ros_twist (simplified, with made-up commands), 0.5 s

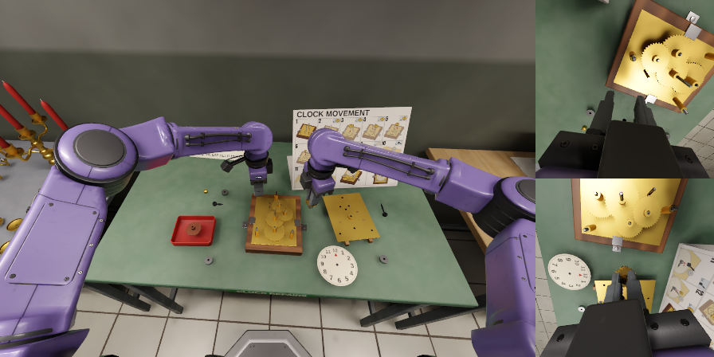R 509 -136 146, -1 0 -100, 96 28 -1, 11. L 571 32 121, 0 0 -100, -99 -15 0, 34. Base. Head 0 50. Camera 128 0 696, 64 0 -77, 0 -100 0

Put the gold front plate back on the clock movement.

right_twist: {linear: {x: 0.048, y: 0.186, z: -0.001}, angular: {x: 0.00, y: 0.00, z: 0.00}}
right_gripper: {position: 0.000}
left_twist: {linear: {x: 0.079, y: 0.173, z: -0.101}, angular: {x: 0.01, y: 0.00, z: 1.81}}
left_gripper: {position: 0.034}
cmd_vel: {linear: {x: 0.000, y: 0.000}, angular: {z: 0.000}}
head: {pan: 0.00, tilt: 0.00}
